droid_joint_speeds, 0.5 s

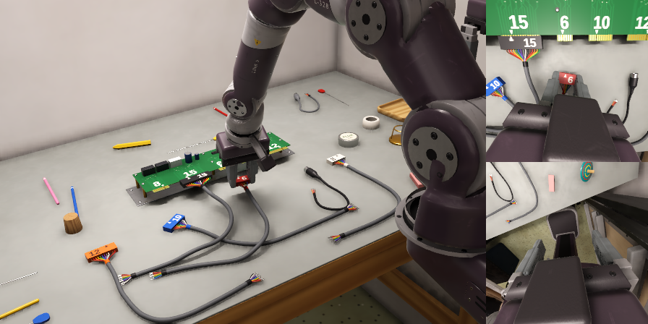R joints -18 -3 13 118 0 52 18, 336 -98 273, 0 0 -100, 0 -100 0, 94. L joints 15 40 28 82 33 12 -48, 550 298 47, 35 -2 -94, -2 -100 1, 31. Torso joints 754. Base. Camera -337 560 585, 84 -25 -48, -32 -94 -7

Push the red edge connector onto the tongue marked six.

[0.00, -0.01, 0.00, 0.01, 0.00, 0.00, 0.00, 0.00, -0.09, 0.42, -0.56, -0.02, -0.92, 0.08, 1.31, 1.00, 0.000, 0.000, 0.000, 0.000]
